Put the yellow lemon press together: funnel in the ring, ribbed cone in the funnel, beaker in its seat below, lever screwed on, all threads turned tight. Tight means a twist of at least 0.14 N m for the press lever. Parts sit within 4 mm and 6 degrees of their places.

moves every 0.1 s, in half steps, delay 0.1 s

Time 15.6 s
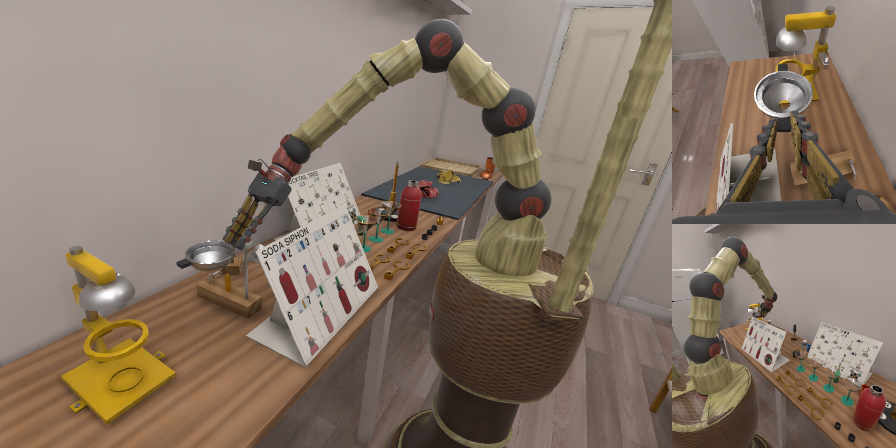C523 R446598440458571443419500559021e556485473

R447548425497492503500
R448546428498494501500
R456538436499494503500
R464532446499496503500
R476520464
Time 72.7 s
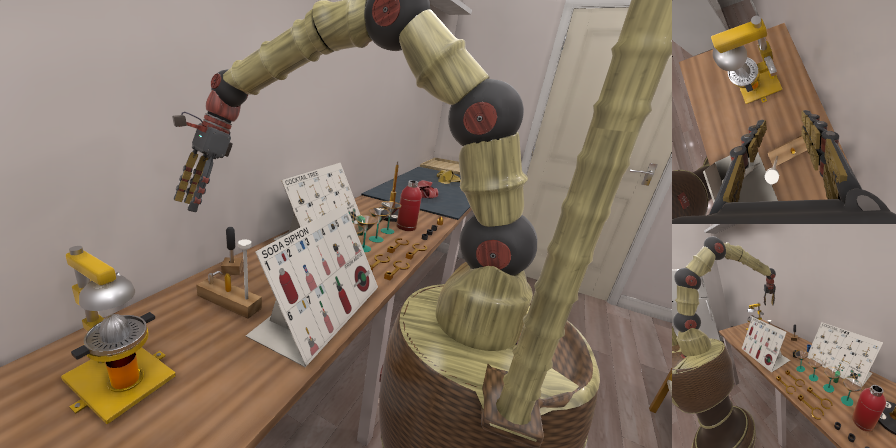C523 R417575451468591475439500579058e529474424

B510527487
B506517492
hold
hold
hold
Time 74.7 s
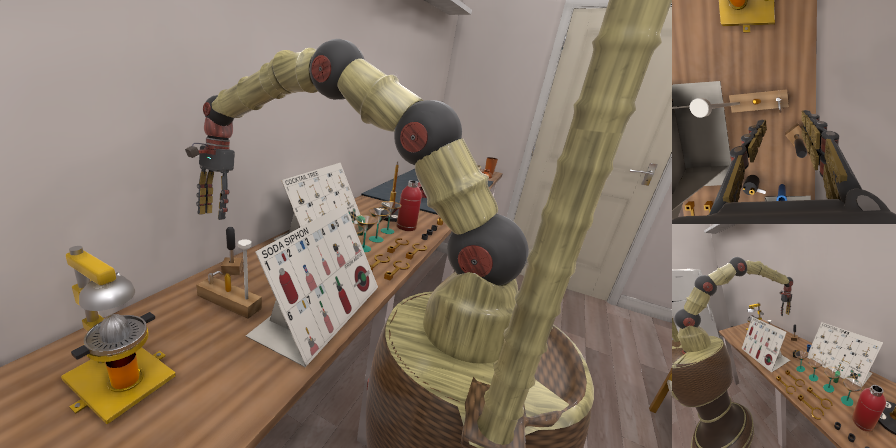C523 R419599496494599488412500548058e504500442

R514542585517474493500
R512538575517478495500
R511532563514482496500
R506518541510486498500
R503508523506492500500
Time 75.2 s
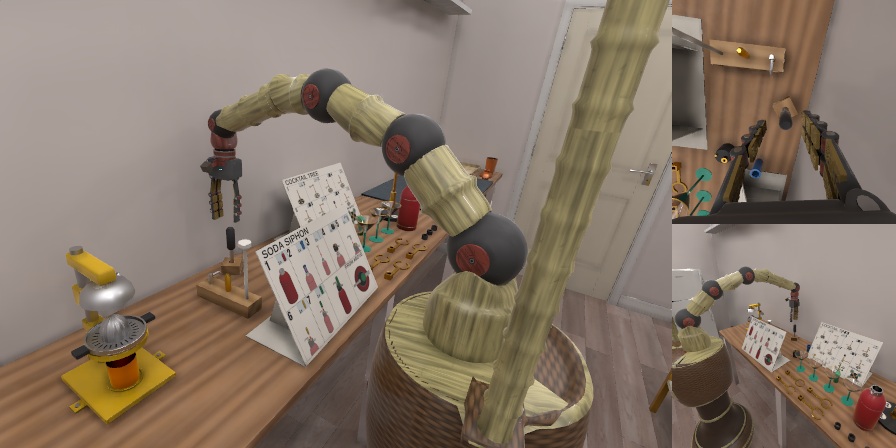C523 R421609514500600498405500531058e500511450

R503502507504496500500
hold
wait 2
R501496497
hold
hold
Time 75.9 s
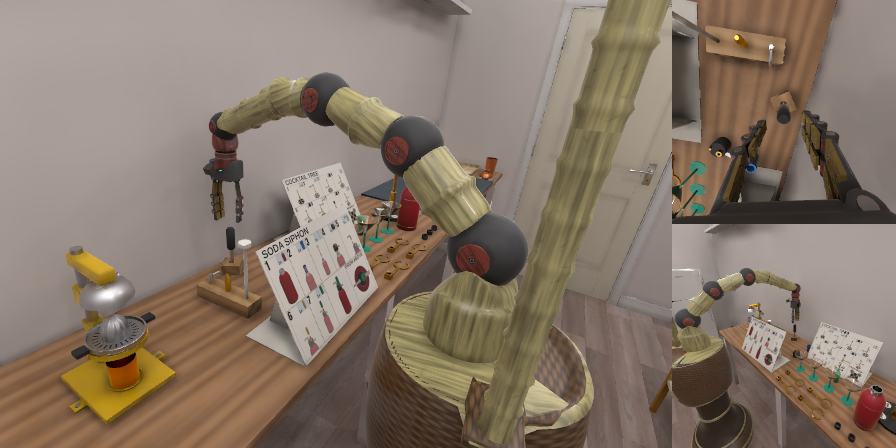C523 R421610516500600500404500529058e500512450

hold
hold
hold
R501496493
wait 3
R501500497
R501510497
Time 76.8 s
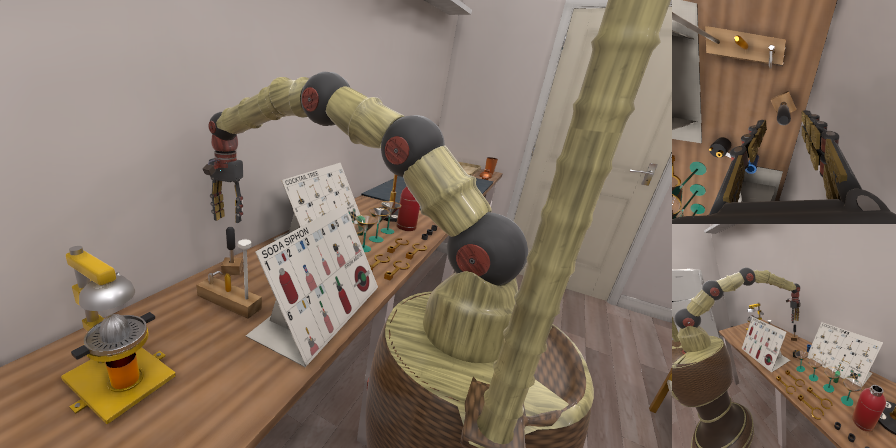C523 R421610515500600500404500529058e500512450

R503526497
R503538497
R503548497
R501554497
R503552497
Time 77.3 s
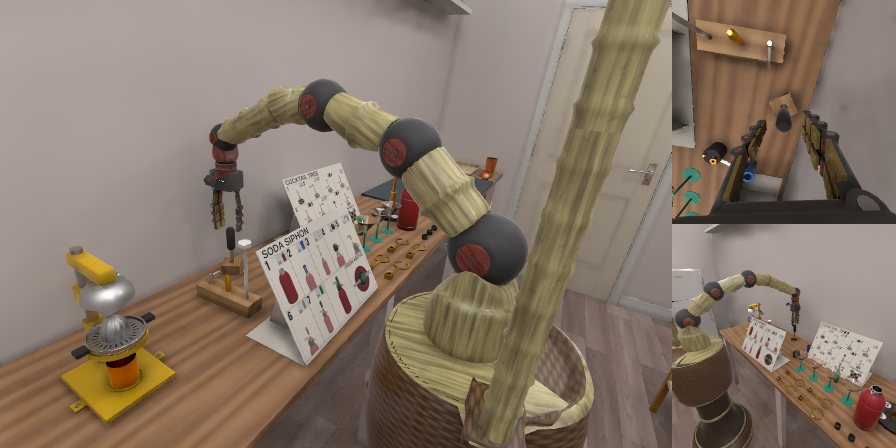C523 R421621515500600500404500529058e498516451

R503544497502500499460
R503530497502500499460
R500516496501500502460
R501504497
hold
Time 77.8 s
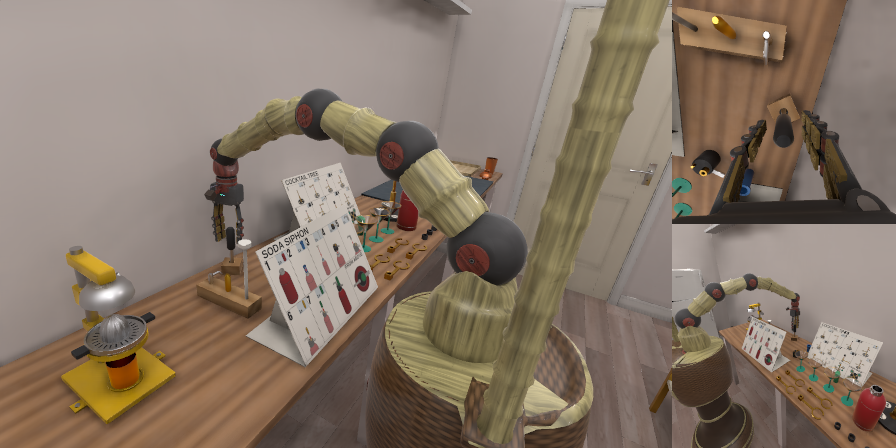C523 R421629515500600500404500529058e497520452

hold
hold
hold
R500496496500500500460
R500496496500500500460
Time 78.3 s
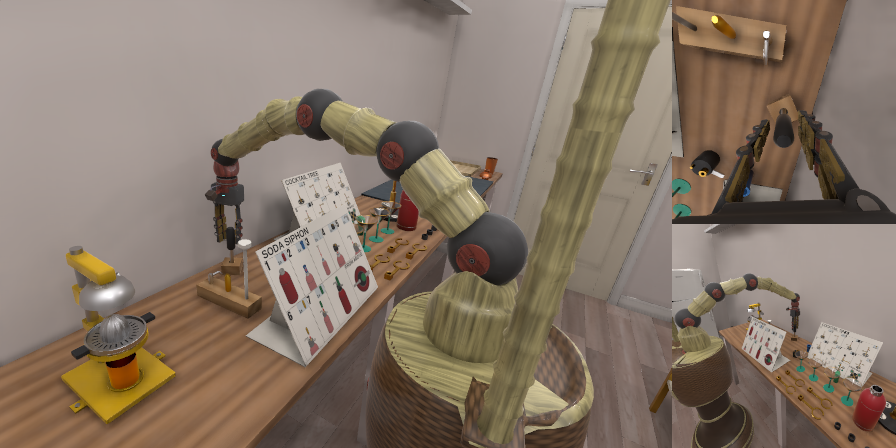C523 R421629515500600500404500530038e497520452

R503496497500500500462
hold
hold
hold
R501484497
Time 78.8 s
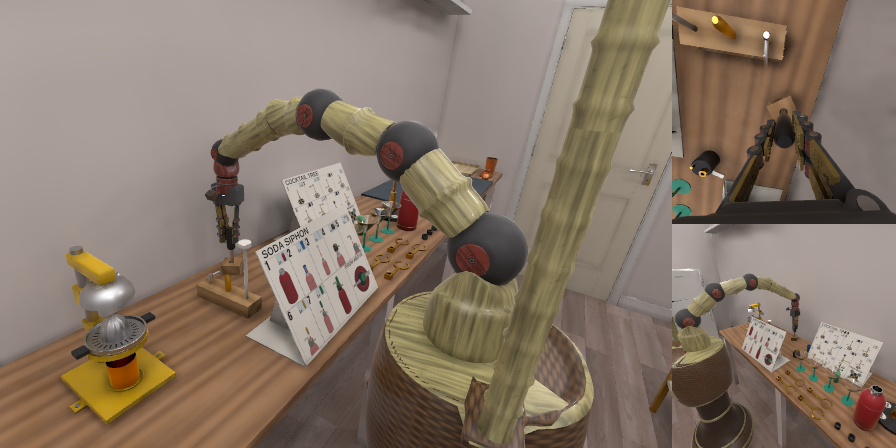C523 R421629515500600500404500529027e497520452

R500470496
R497446488502496499500
R495430478502492499500
R488418460500486500500
R480420441500478500500
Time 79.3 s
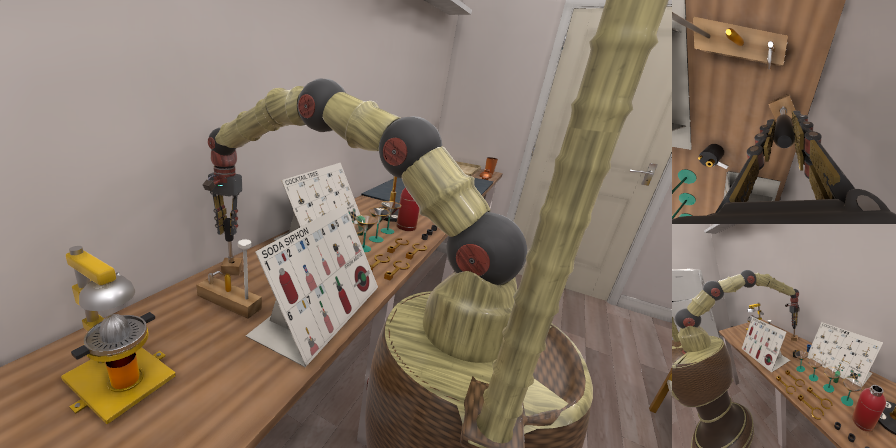C523 R420616511500600500403500524027e499512448

R472428423500470500500
R469440409499466498500
R465446402499464498500
R465448400499462498500
R465446402498462501500
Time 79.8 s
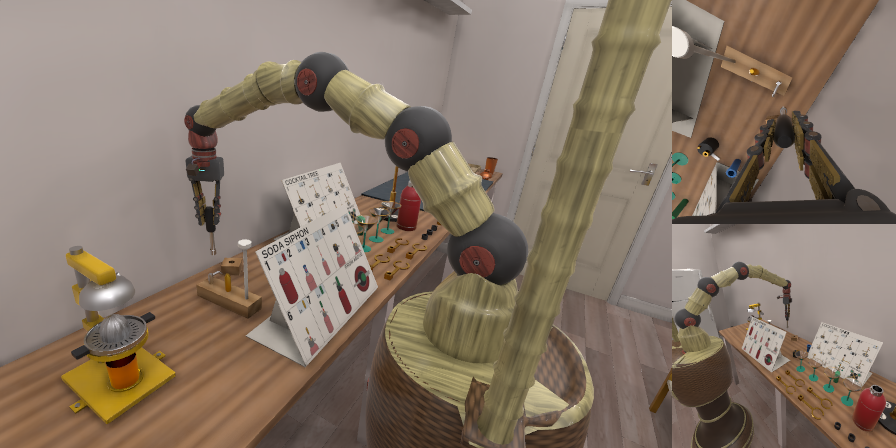C523 R411601489500600501400500495027e498501435

R465446402498462501500
R465446402498462501500
R465448402500462500500
R466448404500462500500
R466448404498462501500
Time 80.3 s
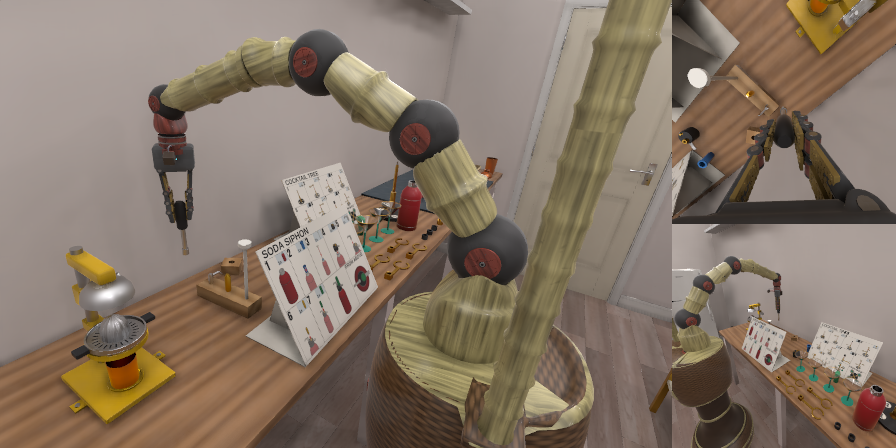C523 R402589464500600501408500461027e496494422

R466448404497462499500
R466450404497462499500
R466450404498462501500
R466452404498462501500
R468454407500462500500
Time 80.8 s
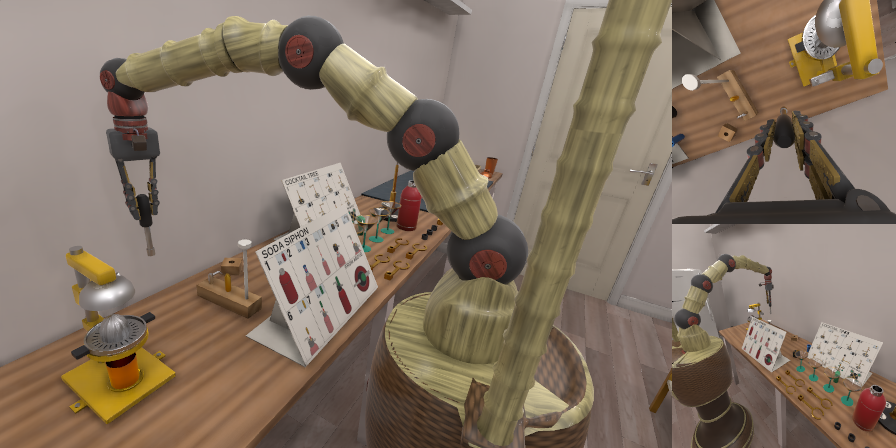C523 R392576439500600500426500432027e493492410

R470460413500464500500
R475472424498470501500
R482484440498476501500
R489496463498484501500
R493502479499490503500
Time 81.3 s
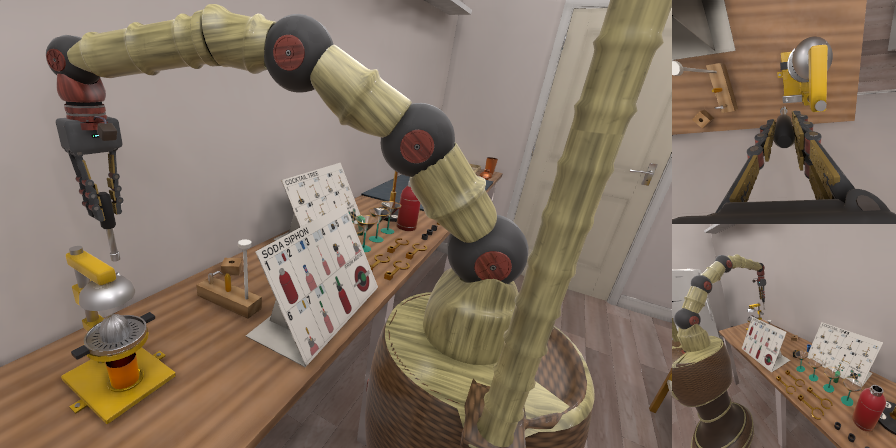C523 R385571421500600500445500416027e490493402

R501506491
R504504498
R505500502500500500500
hold
hold
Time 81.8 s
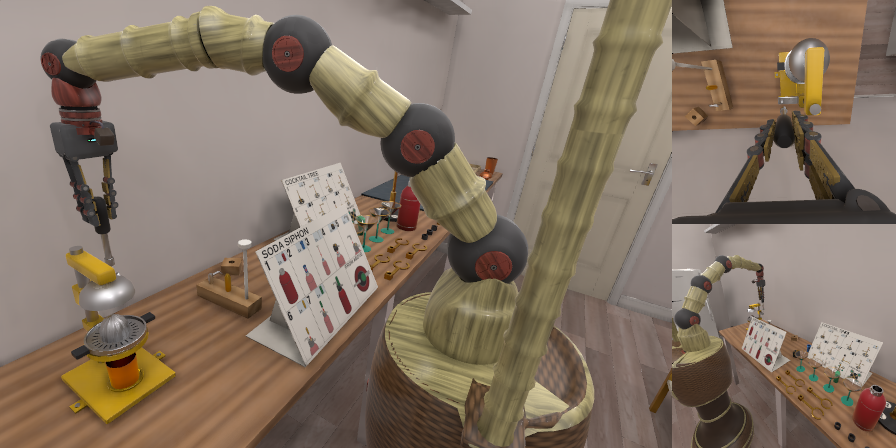C523 R385573420500600500447500415027e489493402

hold
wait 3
R506496504
R507496506
hold
hold
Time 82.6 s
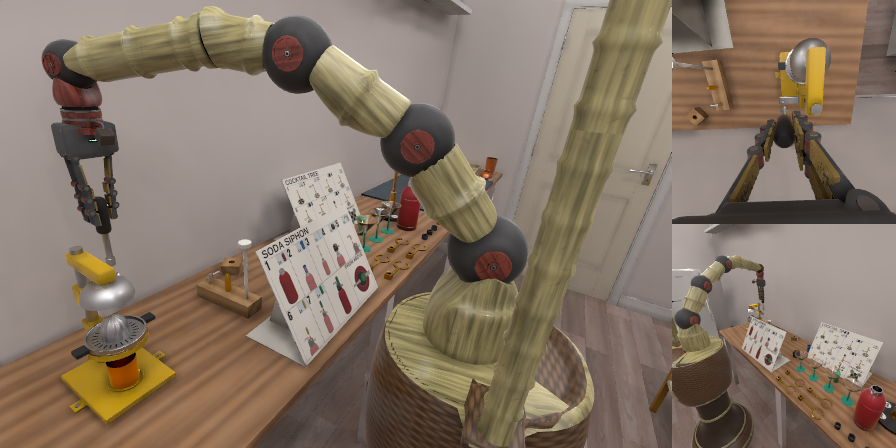C523 R385573420500600500447500415027e490493402

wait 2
R504496500
R506496500
R508498499
R510498498
R512500497
R514500496
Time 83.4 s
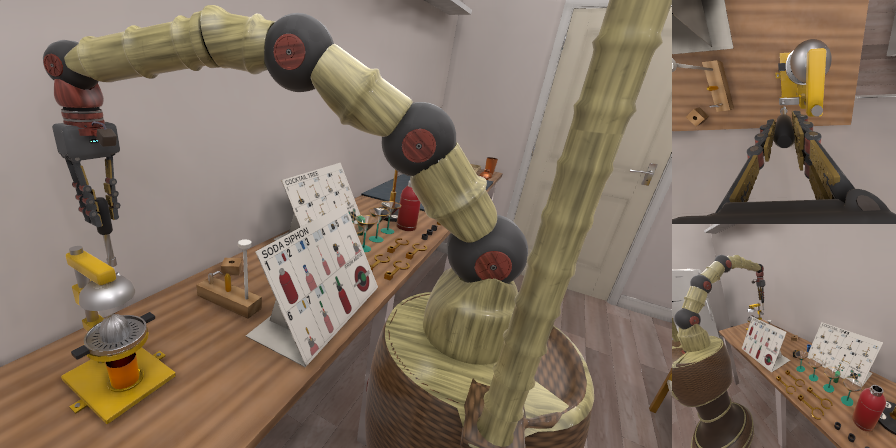C523 R386573420500600500447500415027e490492402

R514502496
R514502496
R512502497
R510504498
R508504499
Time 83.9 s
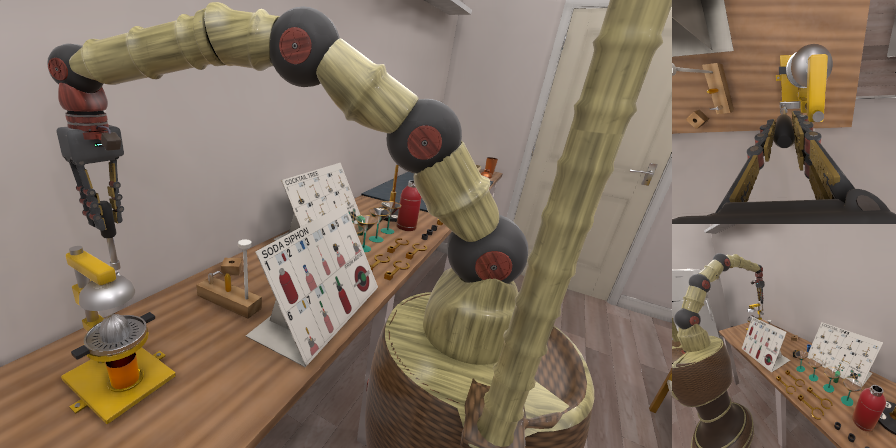C523 R388575419500600500447500415027e492490401

R506506500
R506506500
R504506500
R504510500
R503496501
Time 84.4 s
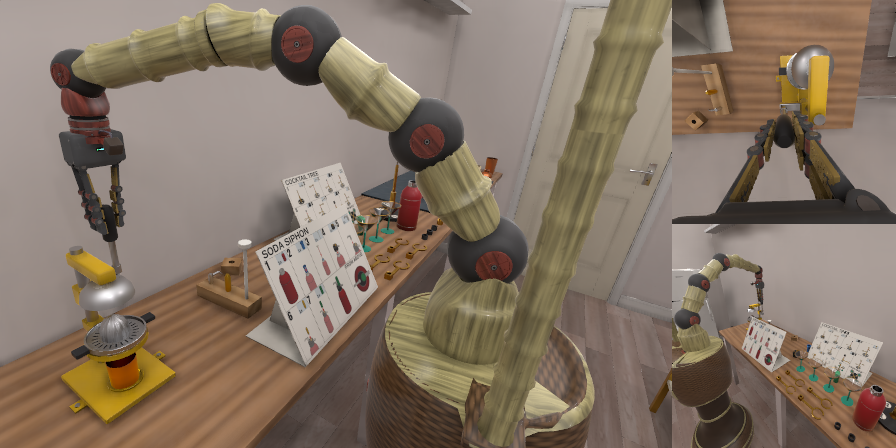C523 R389577418499600500447500415027e493490401

hold
hold
hold
R507496501
hold
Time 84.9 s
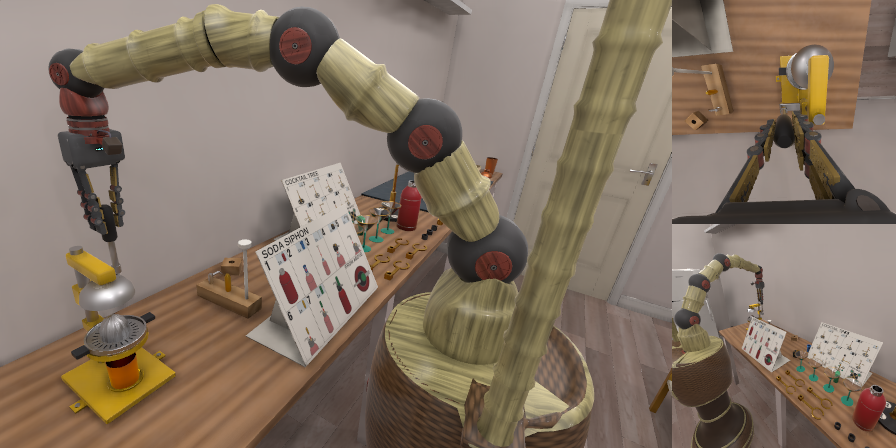C523 R389577418500600500447500415027e492490401

hold
R503492501
hold
R504490500
R506494500
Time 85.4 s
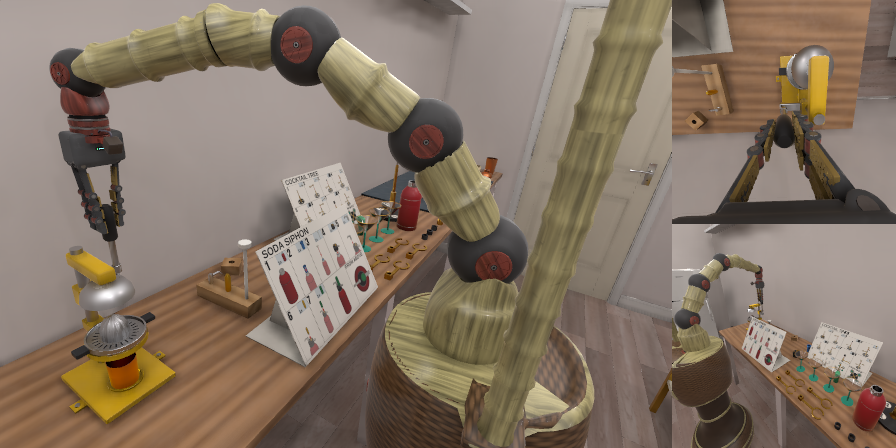C523 R389576418500600500447500415027e493490401

hold
R504498500
R504500500
R504504500
R504506500
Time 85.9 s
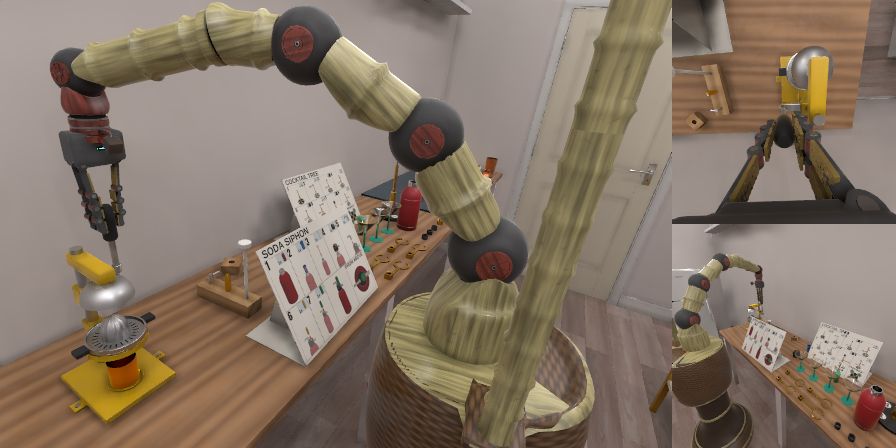C523 R389577418500600500447500415027e493490401

R503506501
R503508501
R503506501
R504506500
R504496500
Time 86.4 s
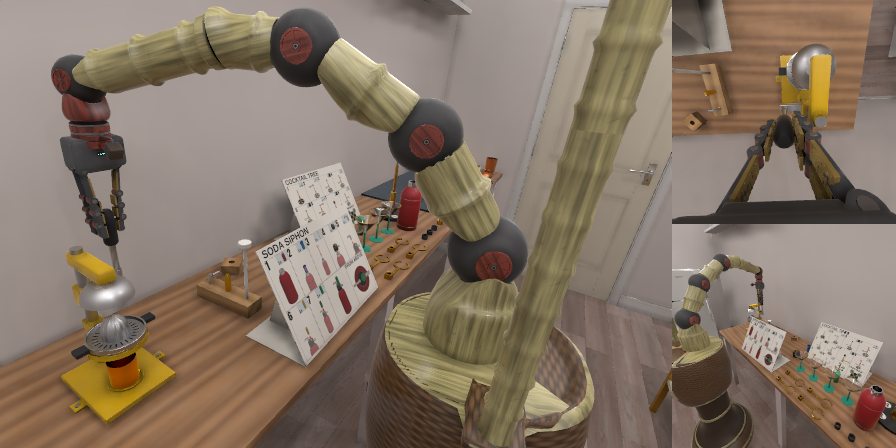C523 R389579418500600500447500415027e492491401

hold
hold
hold
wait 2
R504496498500546500504
R503496497500592500500
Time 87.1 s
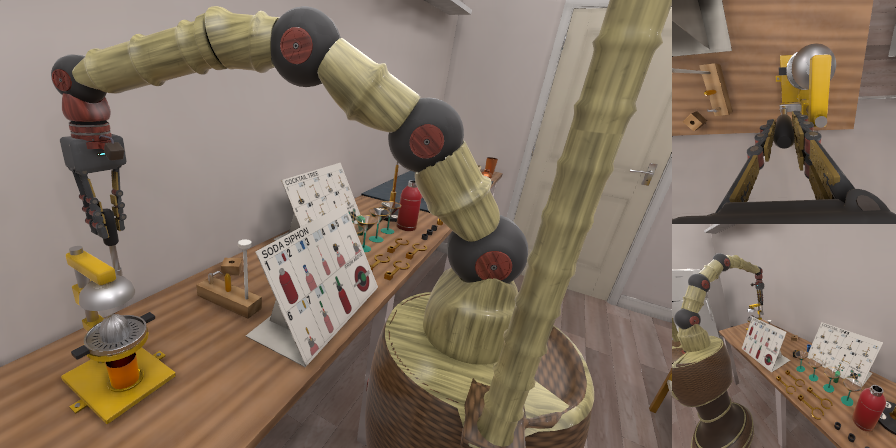C523 R389579418500600500438500421027e492491401

R503496497500616500500
R501496497500616500500
R502496499500618500500
R502496499500618500500
R502496499500618500500
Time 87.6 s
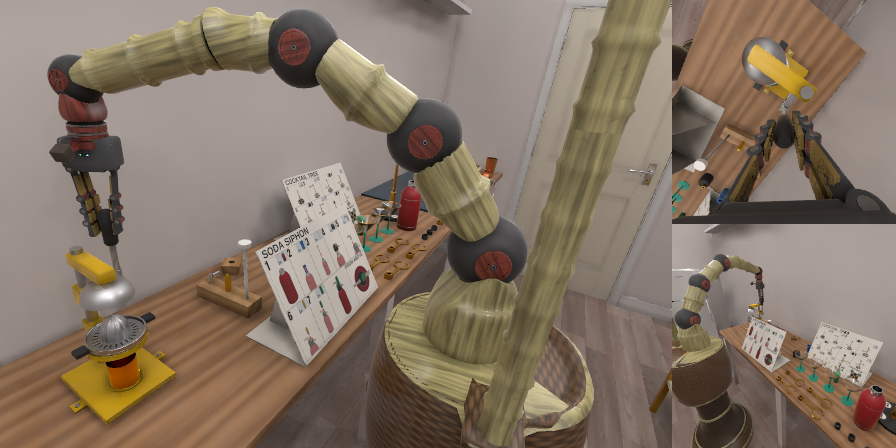C523 R388579418500600501401500513027e492491401

R503496501500618500500
R503496501498618501500
R503496501498618501500
R503496503500616500500
R503496503500610500510
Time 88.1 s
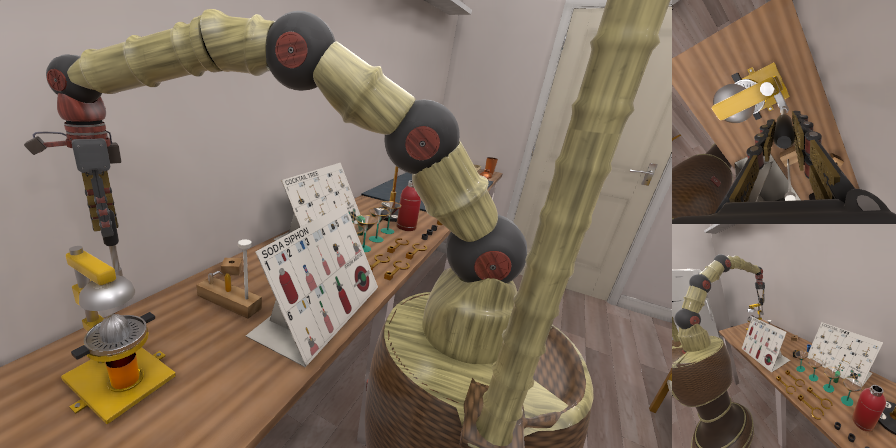C523 R387579418500600500451500587027e491492401

R504496500500572500509
hold
hold
R504496500500500500500
hold
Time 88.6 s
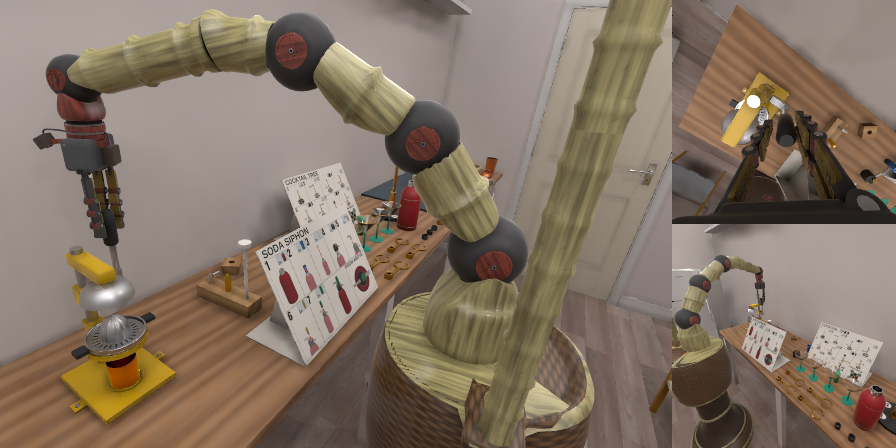C523 R387579418500600500491500600036e491492401

R503498503500494500500
R503498503500454500500
R505496502500410500500
R507496501500388500500
R507496501500384500500
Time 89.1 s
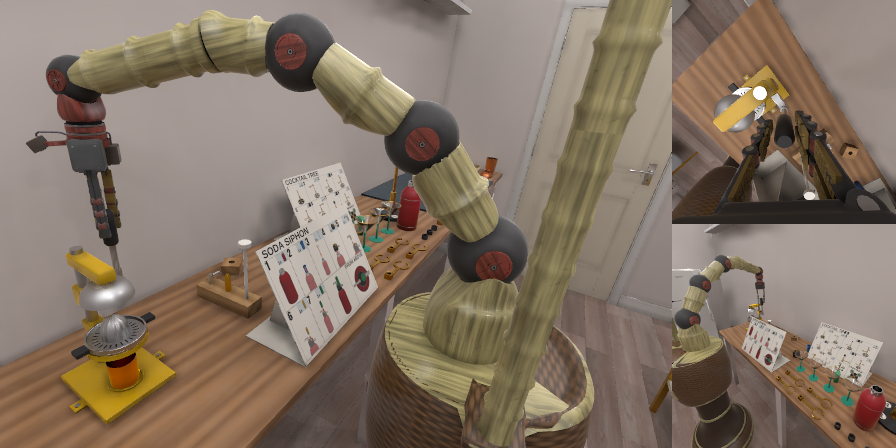C523 R387579418500600500443500582036e491492401

R507496501500382500500
R507496501500382500500
R507496501500382500500
R505496502500382500500
R505496502500382500500
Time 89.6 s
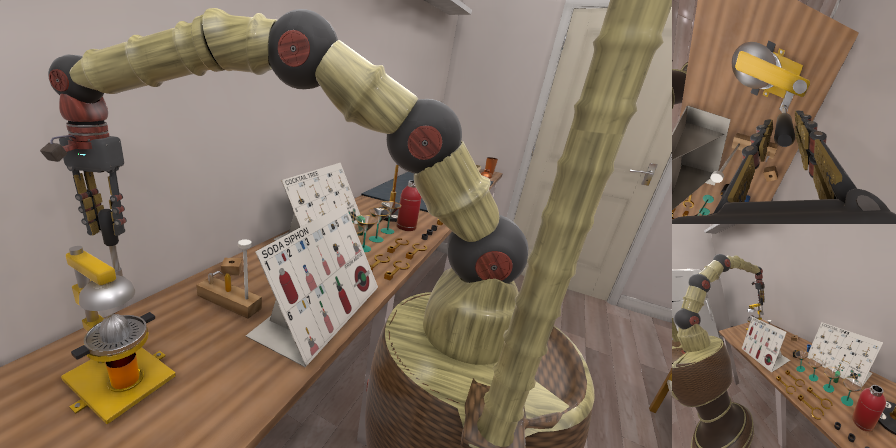C523 R388579418500600501400500492036e492491401

R503498503500382500500
R503496501500382500500
R503496501500382500500
R504496500500384500500
R504496500500384500500
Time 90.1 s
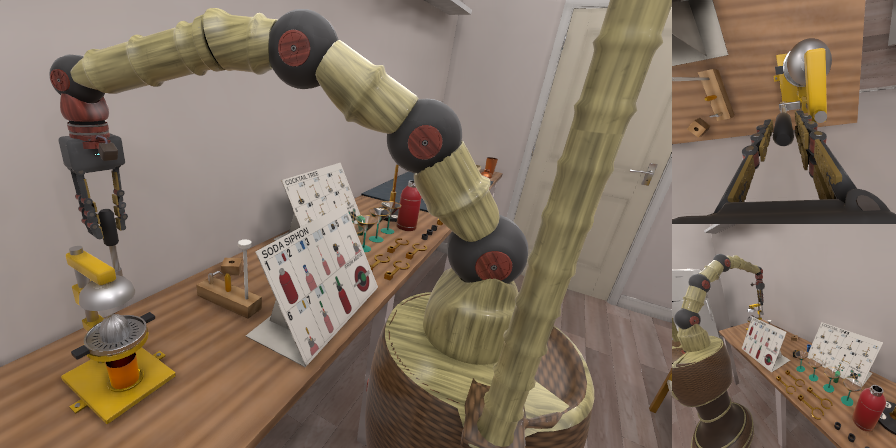C523 R388579418500600500457500410036e492491401

R504496500500382500500
R503496501500382500500
R503498503500382500500
R503496503500382500500
R504496500500382500500
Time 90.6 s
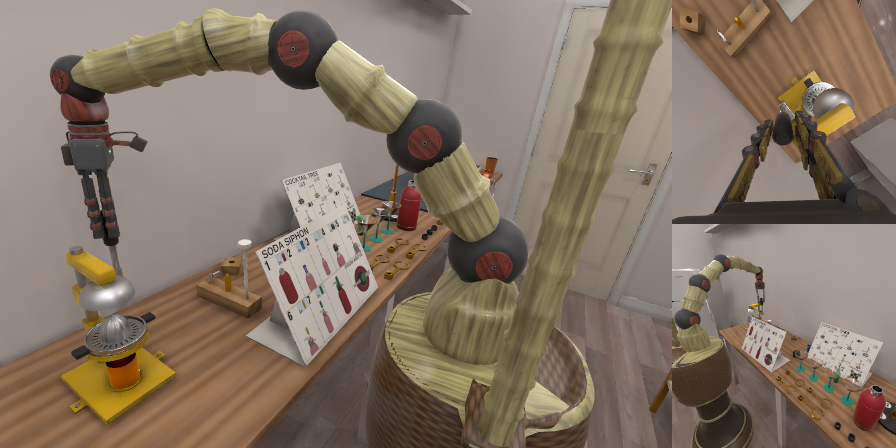C523 R388579419500600500557500418036e491492401

R504496500500384500500
R504496500500384500500
R504496500500382500485
R504496500501382502500
R504498500501390502500
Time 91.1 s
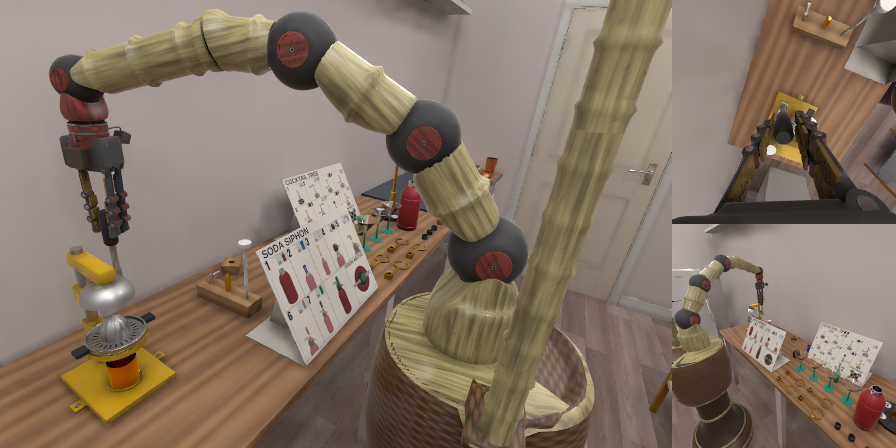C523 R388579418500600500600500508036e491492401

R504496500500428500500
R503496501
hold
hold
hold
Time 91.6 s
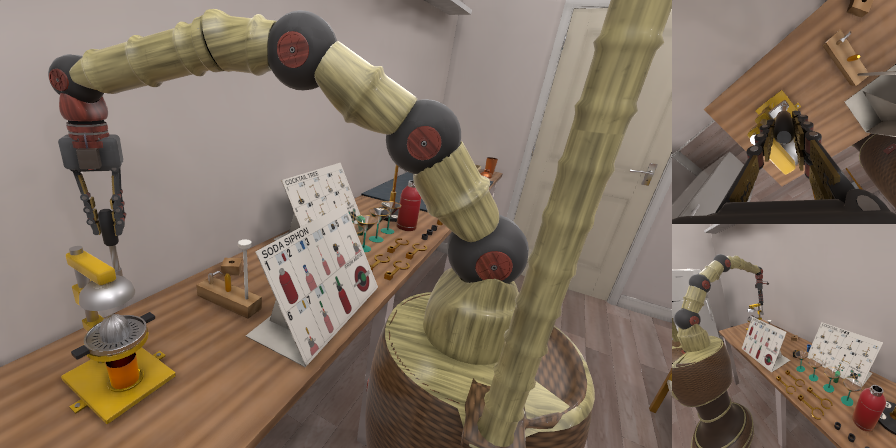C523 R388579418500600500592500538027e491492401

hold
R503498503500542500500
R505498502500586500500
R505498502500608500500
R505498502500608500500
R505498502500608500500
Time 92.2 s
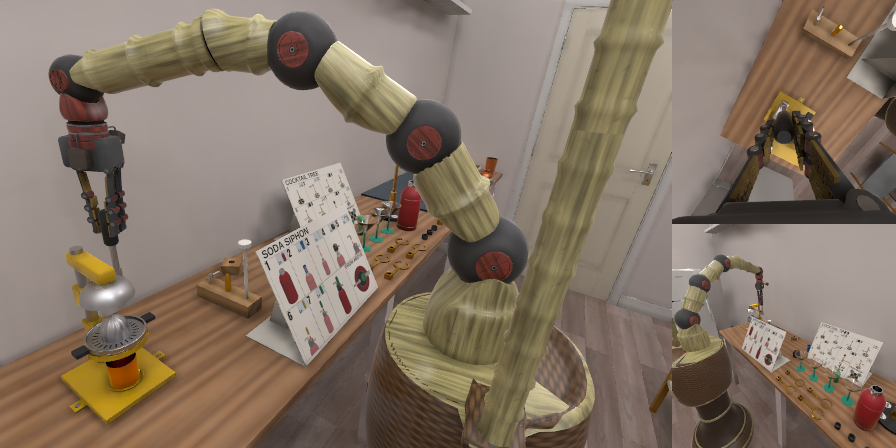C523 R388579418500600500598500482027e491492401

R507498501500608500500
R507498501500610500500
R509498501500610500500
R509498501500610500500
R509498501500608500500
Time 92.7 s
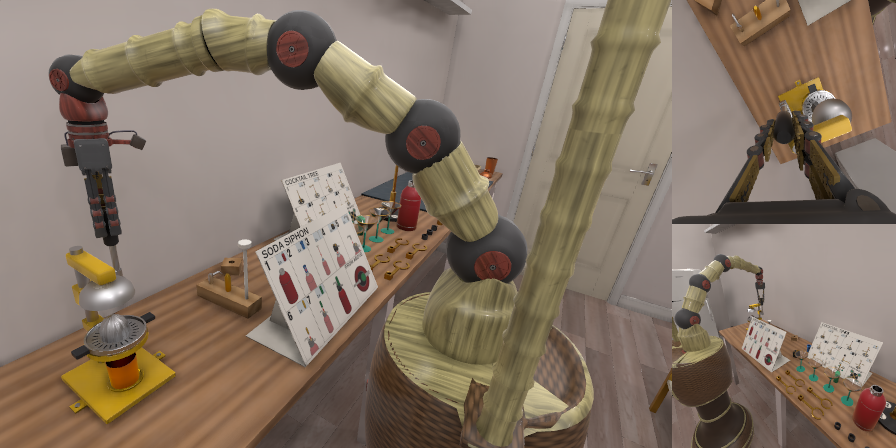C523 R387579419499600500541500409027e492491401

R511498500500608500500
R510498498499608498500
R510498498499610498500
R509498496499610498500
R509498496499610498500
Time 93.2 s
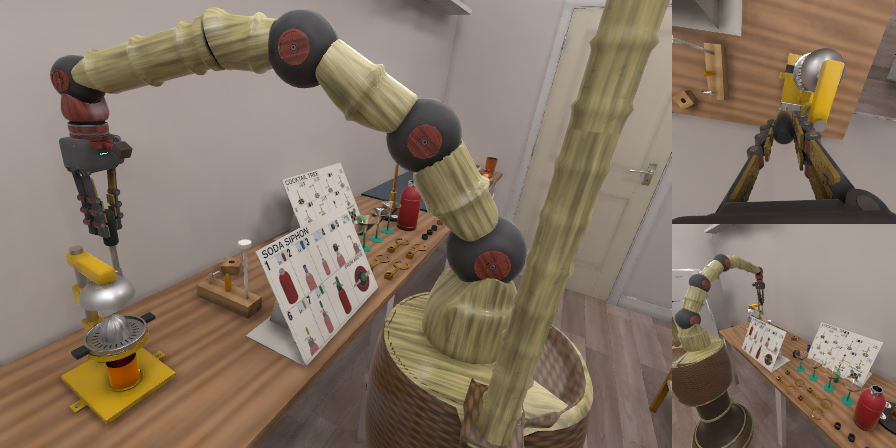C523 R388579419499600501449500414027e492491401

R509498496497608499500
R508498494497608499500
R507498495497608499500
R507498495497608499500
R507498495497608499500
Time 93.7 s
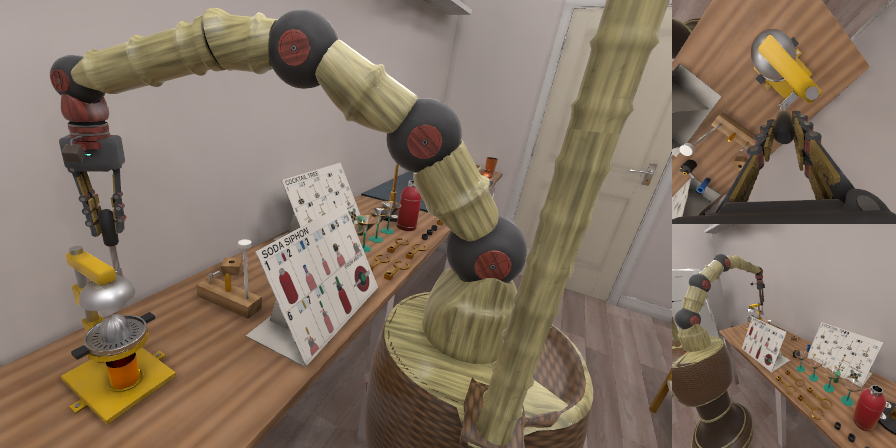C523 R388579419500600501400500493027e492491401

R506498493498610501500
R504498494498610501500
R504498494498608501500
R502498495498608501500
R502498495498608501500
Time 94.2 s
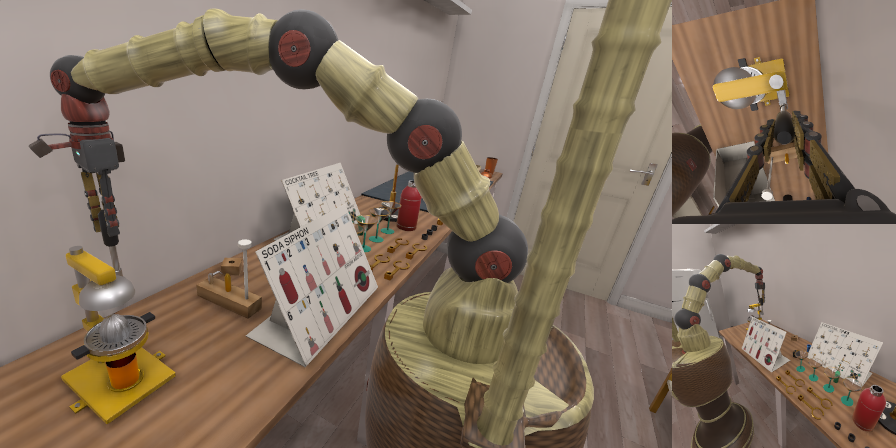C523 R388579419500600501438499578027e492492401

R503498497498602501510
R503498497498566501509
R501498497498526501500
hold
R501498497498500501500
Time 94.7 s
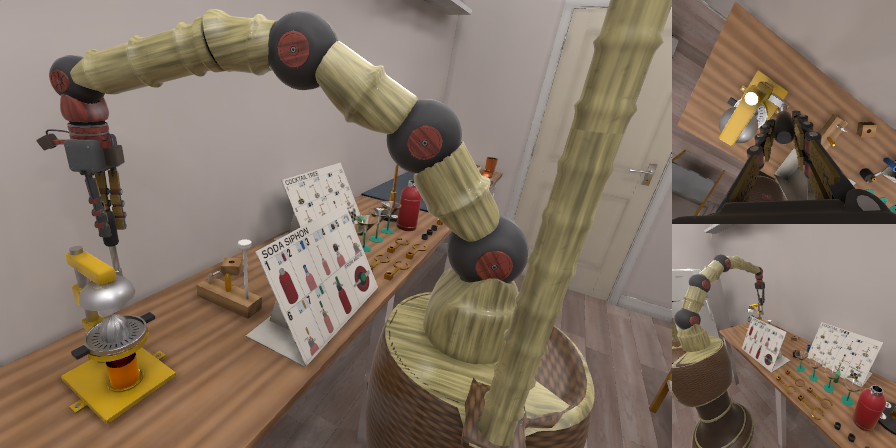C523 R388579419500600501491499600027e491492401

hold
R505496502500492500500
R506494504500454500500
R505494502500410500500
R504496500500388500500
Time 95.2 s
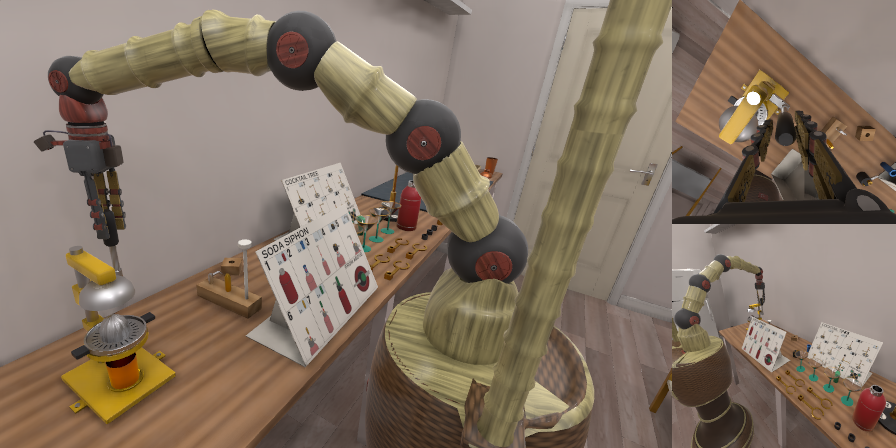C523 R388579418501600500471500596036e491492401

R504498500500382500500
R504498500500382500500
R503496501500382500500
R503494501500382500500
R503496501500382500500
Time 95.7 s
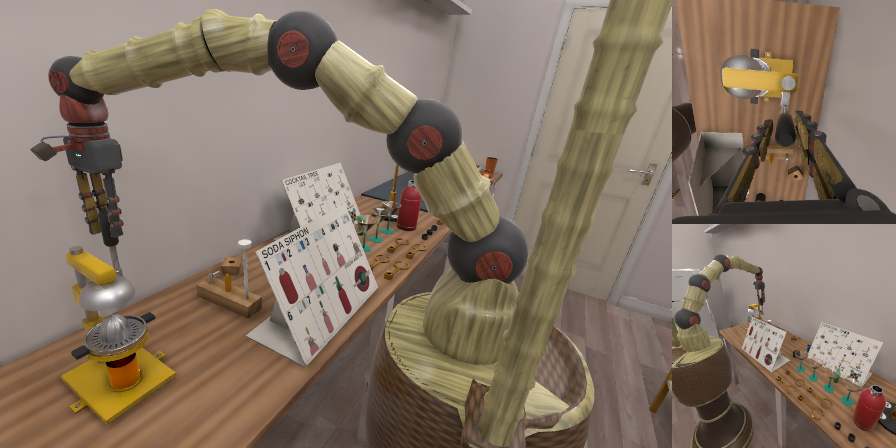C523 R388579418500600501403500523036e491492401

R504496500500382500500
R504496500500384500500
R504496500500384500500
R503496503500382500500
R503496503499382498500
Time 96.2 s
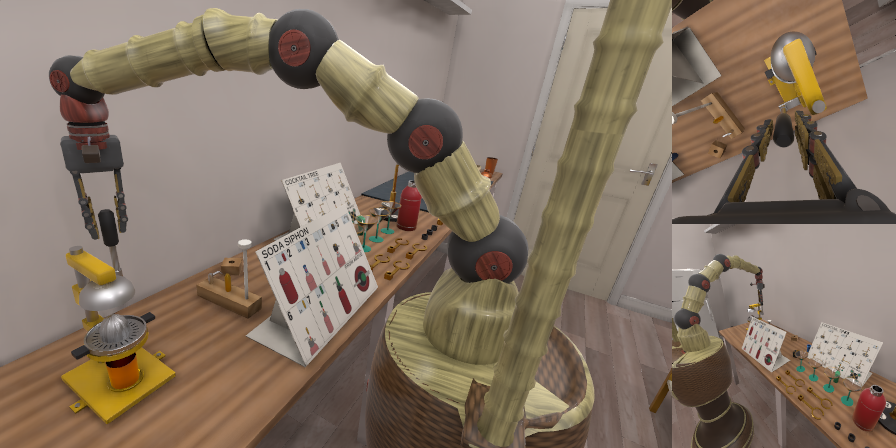C523 R388579418500600501431500428036e492491401

R503496503500382500500
R504498500500382500500
R504496500500382500500
R504494500500384500500
R503496501500384500500
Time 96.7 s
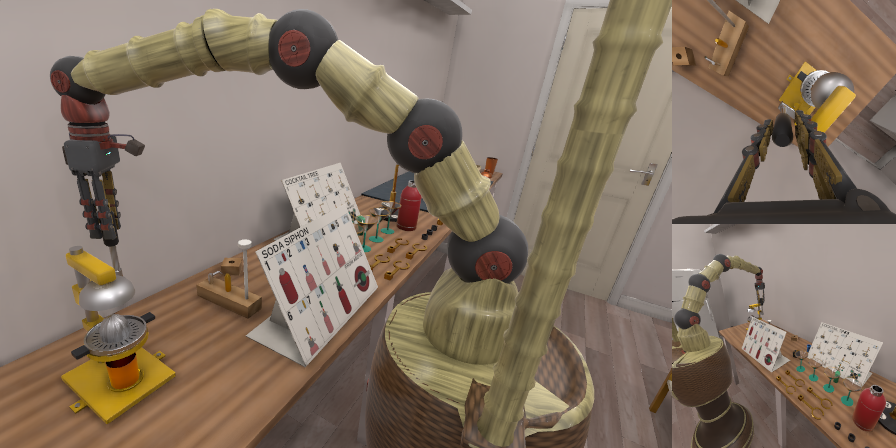C523 R388579418500600500529500404036e492491401

R503498501500382500500
R503498501500382500485
R504496500500382500500
R504496500500390500500
R504496500500428500500
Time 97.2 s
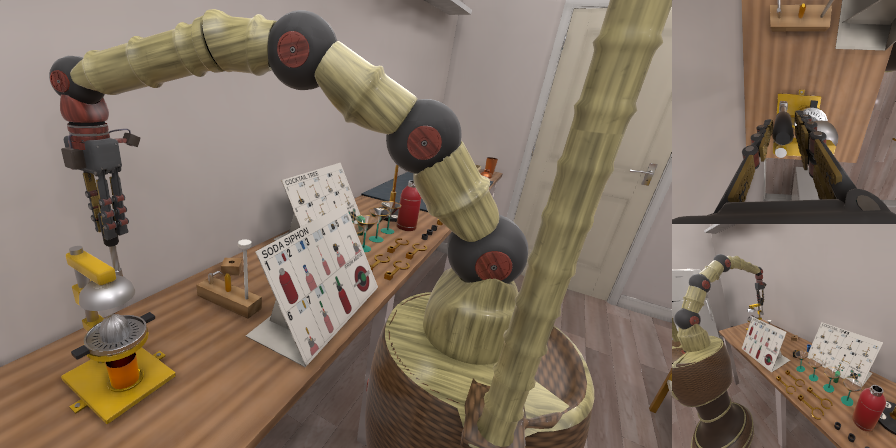C523 R388579418500600500597500476036e491492401

hold
hold
hold
hold
hold
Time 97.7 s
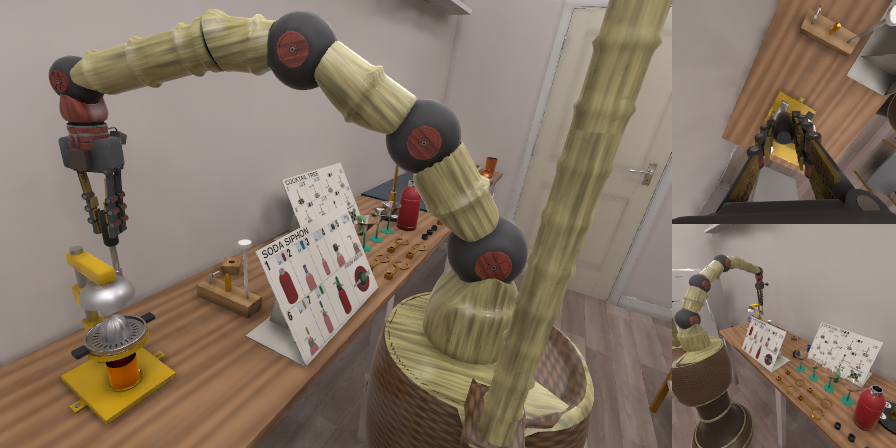C523 R388579418500600500600500497027e491492401

R505496502500546500500
R505496502500592500500
R505496502500616500500
R505496502500620500500
R507496501500620500500
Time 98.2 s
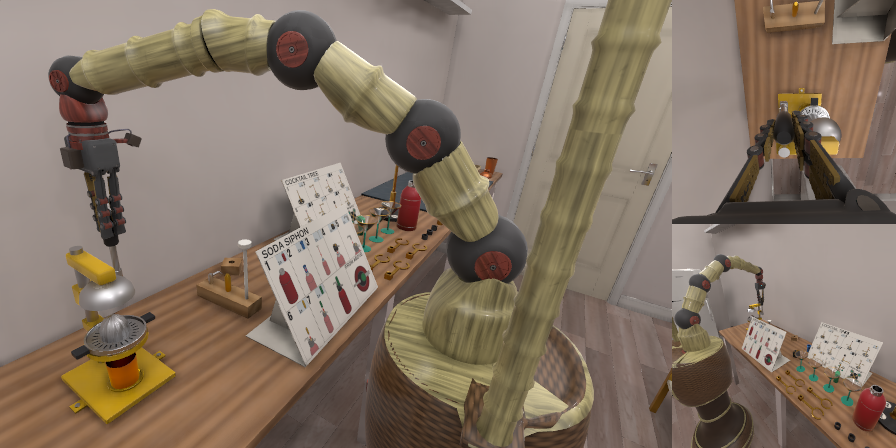C523 R388579418500600500574500432027e491492401

R507496501500620500500
R506496500500620500500
R506496500500620500500
R508496499500620500500
R508496499500620500500
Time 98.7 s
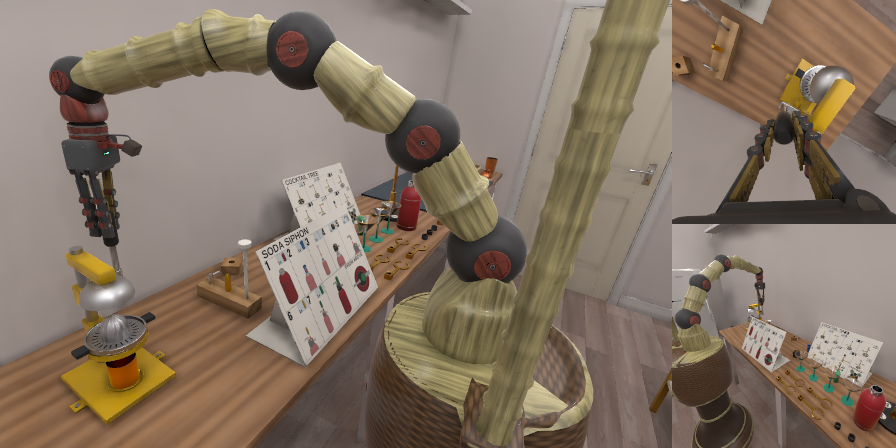C523 R388579419500600500489500401027e492492401

R507496497500620500500
R507496497499618498500
R507496497499618498500
R507496495499620498500
R507496495500620500500
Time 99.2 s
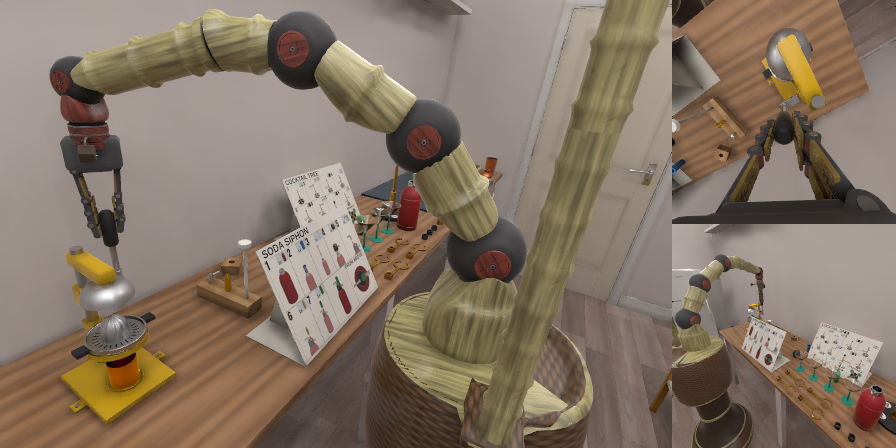C523 R388579419500600501405500470027e492492401

R505496496498620501500
R505496496498620501500
R504496494498620501500
R502496495498618501500
R502496495498618501500
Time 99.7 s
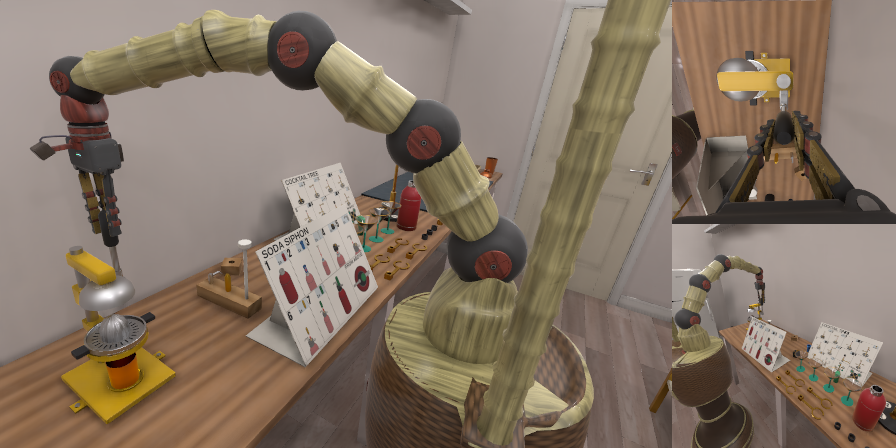C523 R388579419501600501426500567027e491492401

R502496495498620501500
R500496496499612503510
R501496497499572503509
R501496497498530501500
hold
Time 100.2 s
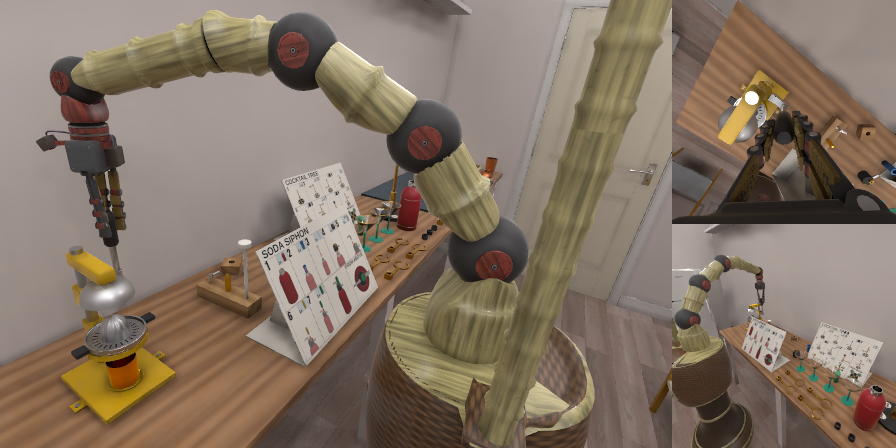C523 R388580419501600500490500599027e491492401

hold
hold
R506496504501494502500
R505496502501454502500
R504496500500410500500
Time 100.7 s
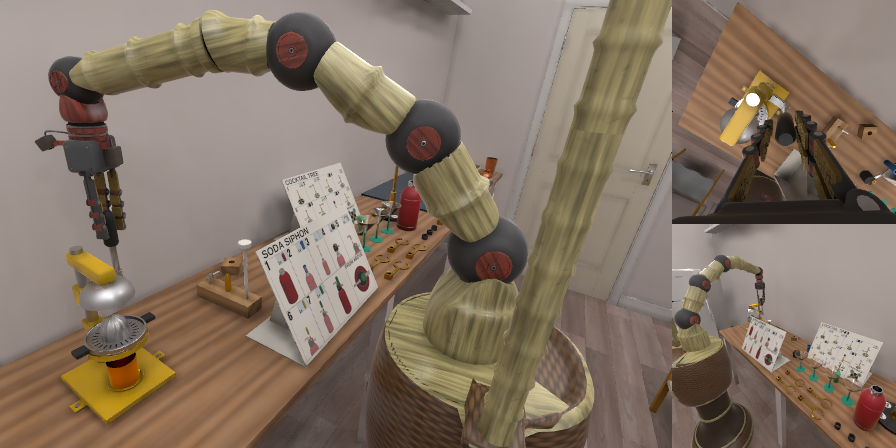C523 R388580418500600500479500598036e491492401

R503496501500388500500
R503498501500384500500
R503496501500382500500
R504496500500382500500
R505496502500382500500
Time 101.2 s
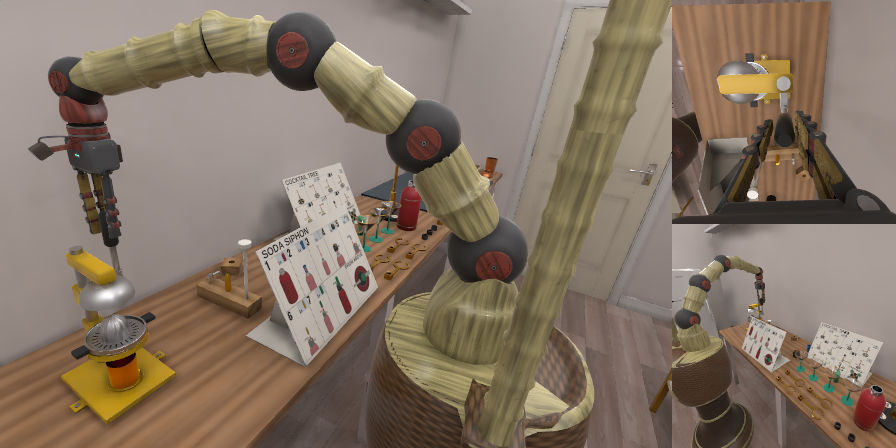C523 R388579418500600500406500533036e491492401

R505496502500382500500
R503496501500382500500
R503496501500382500500
R503496501500382500500
R504496500500384500500
